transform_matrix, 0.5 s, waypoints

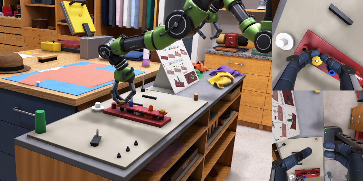R 364 -324 323, -5 0 -100, -100 -4 5, 25, tips 0 -22 129, 12 21 131, -12 21 131. L 571 171 72, 3 0 -100, -88 -48 -3, 8, tips 0 14 143, 12 -3 142, -12 -19 146. Base. Camera -114 1282 480, 47 -84 -27, -87 -50 5
right matrix: 0.036 -0.998 -0.052 0.364 -0.999 -0.036 0.002 -0.324 -0.004 0.052 -0.999 0.323; gripper: 0.025; thumb: 0.000 -0.022 0.129; index: 0.012 0.021 0.131; middle: -0.012 0.021 0.131
left matrix: 0.481 -0.876 0.032 0.571 -0.877 -0.481 0.004 0.171 0.012 -0.030 -0.999 0.072; gripper: 0.008; thumb: 0.000 0.014 0.143; index: 0.012 -0.003 0.142; middle: -0.012 -0.019 0.146
base: 0.000 0.000 0.000

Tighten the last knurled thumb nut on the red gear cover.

right matrix: 0.036 -0.998 -0.052 0.363 -0.999 -0.036 0.001 -0.323 -0.003 0.052 -0.999 0.323; thumb: 0.000 -0.021 0.130; middle: -0.012 0.020 0.131
left matrix: 0.279 -0.960 0.018 0.566 -0.960 -0.279 0.010 0.176 -0.005 -0.020 -1.000 0.072; gripper: 0.000; thumb: 0.000 0.008 0.141; index: 0.012 -0.005 0.143; middle: -0.012 -0.006 0.142
base: 0.000 0.000 0.001
